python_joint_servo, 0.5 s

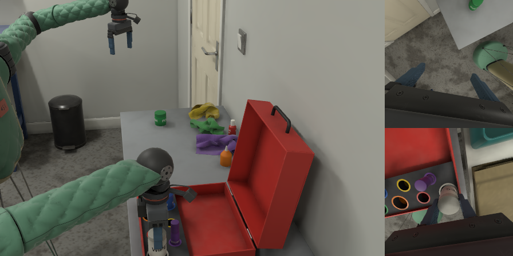R joints 72 84 -74 120 -93 89 -144, 593 -515 95, 0 0 -100, 0 -100 0, 45. L joints 101 89 -82 122 100 -106 -5, 538 540 284, 0 0 -100, -64 -77 0, 110. Torso joints 607. Base. Camera 532 -1376 831, 15 88 -45, 99 -17 1
right.servo_j([1.248, 1.467, -1.289, 2.095, -1.623, 1.551, -2.516])
right.gripper.move(0.045)
left.servo_j([1.759, 1.547, -1.426, 2.125, 1.753, -1.848, -0.092])
left.gripper.move(0.110)
torso.move(0.607)
base.move(0.000, 0.000, 0.000)

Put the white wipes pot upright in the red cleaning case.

right.servo_j([1.244, 1.465, -1.291, 2.096, -1.627, 1.546, -2.514])
right.gripper.move(0.040)
